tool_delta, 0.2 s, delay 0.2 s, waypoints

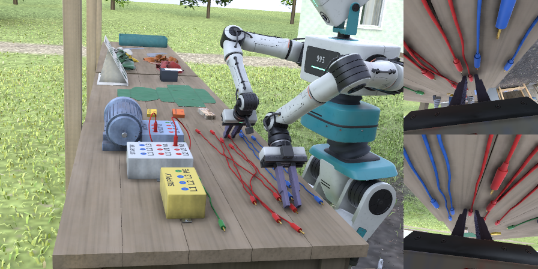R 150 532 1804, -16 70 70, -98 0 -22, 22. L 289 532 1174, 15 69 -71, 98 0 20, 22. Base. Camera 1369, 2 29 96, 100 -7 0

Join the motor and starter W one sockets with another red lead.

R500500500500501500478 L501500501500501499478 B499500500
